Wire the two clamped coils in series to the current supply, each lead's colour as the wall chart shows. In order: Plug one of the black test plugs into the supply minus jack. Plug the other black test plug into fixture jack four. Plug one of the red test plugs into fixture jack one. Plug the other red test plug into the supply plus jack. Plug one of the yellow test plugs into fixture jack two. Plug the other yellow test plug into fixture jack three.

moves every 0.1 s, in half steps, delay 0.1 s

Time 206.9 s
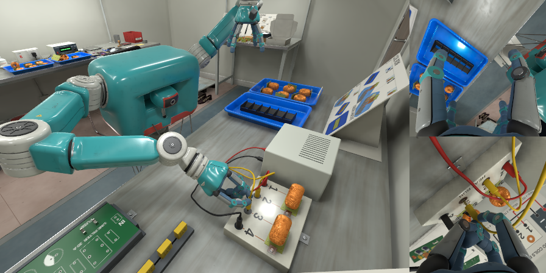C536 R523600323583548472545412483000t500516597i509500621m500485574r493500621e408561328 L536539448500600500432500427126t500573623i573500623m500427623r427500623e548508516

hold
R498506501
R498518501
R498524501
R500528500
R500526500
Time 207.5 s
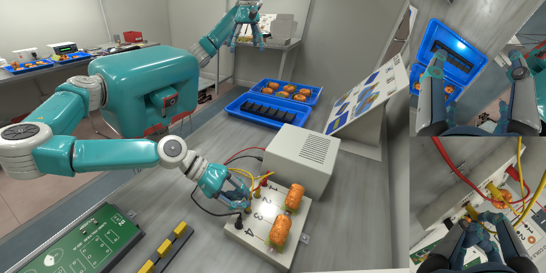C536 R523603324583547472544412484000t500516597i509500621m500484574r493500621e408564328 L536539449500600500432500427126t500573623i573500623m500427623r427500623e548508516

R497528500
hold
hold
R497506500
R497496500
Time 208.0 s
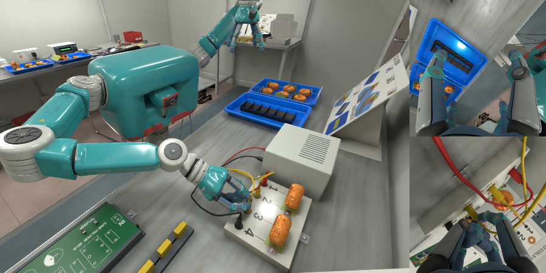C536 R523604324584547471544412484000t500516597i509500621m500485574r493500621e408565328 L536539449500600500432500427126t500573623i573500623m500427623r427500623e548509516

R498494501
hold
hold
R498496501i506500499r492500499
Ri509500499r490500500
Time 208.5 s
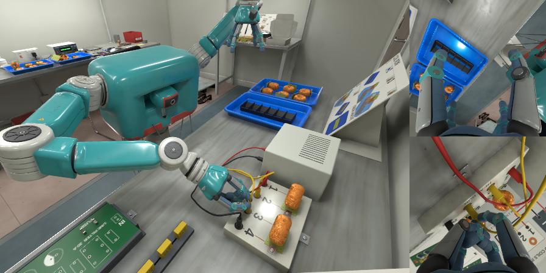C536 R523604324583548472545412483000t500516597i509500621m500485574r493500620e409564328 L536539448500600500432500427126t500573623i573500623m500427623r427500623e548509516

Ri510500499r490500499
Ri505500501r494500501
Ri498500502r501500502
Ri494500502r505500502
Ri495500502r505500502
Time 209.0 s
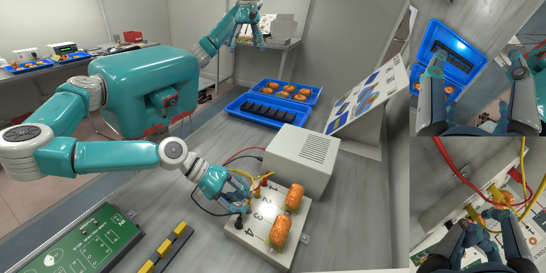C536 R523604324583548472545412483000t500516597i516500622m500484573r485500621e408564328 L536539448500600500432500427126t500573623i573500623m500427623r427500623e548508516

Rr503500502
hold
hold
hold
hold
R478484508500500503500
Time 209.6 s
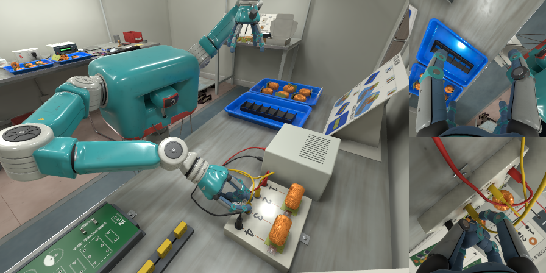C536 R523604324583548472545412483000t500516597i512500623m500484574r488500623e408564328 L536539448500600500432500427126t500573623i573500623m500427623r427500623e548508516

R456470516502500506500
R437448522504500515500
R431432524508500525500
R431418524511500532500
R436416523512500537500
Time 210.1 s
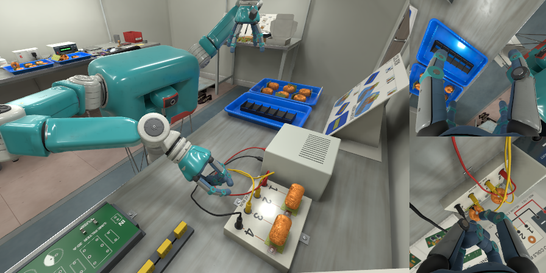C536 R508590328573563475559422479000t500516598i512500623m500484573r488500623e397547330 L536539448500600500432500427126t500573623i573500623m500427623r427500623e548508516

R440410522512500539500
R444414521514500538500
R456430519510500531500
R468450514508500522500
R482474507505500512500
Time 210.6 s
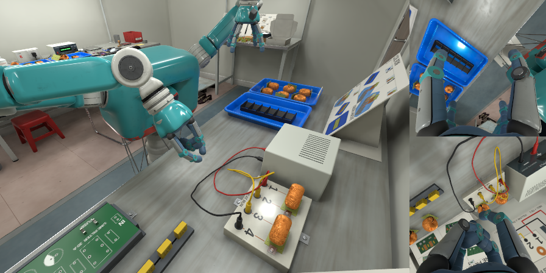C536 R494571334552584482579445472000t500516597i512500623m500484574r488500623e395534334 L536539448500600500432500427126t500573623i573500623m500427623r427500623e548508516

hold
hold
hold
hold
hold
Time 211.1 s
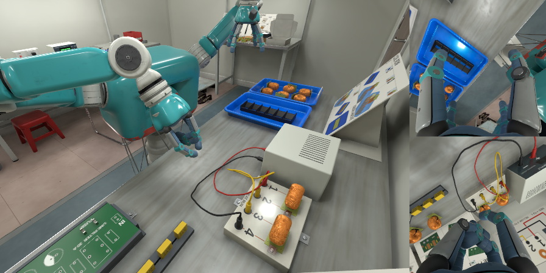C536 R493570334550585483580447472000t500516598i512500623m500484573r488500623e395533334 L536539448500600500432500427126t500573623i573500623m500427623r427500623e548508516

hold
hold
hold
hold
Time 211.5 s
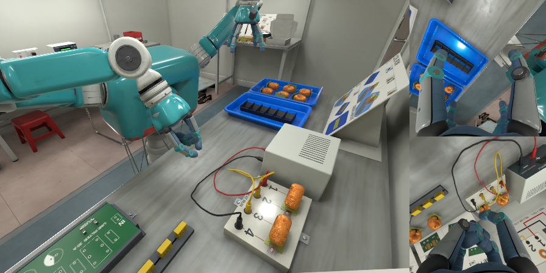C536 R493570334550585483580447472000t500516597i512500623m500484573r488500623e395533334 L536539448500600500432500427126t500573623i573500623m500427623r427500623e548508516

hold
hold
R498496501
done
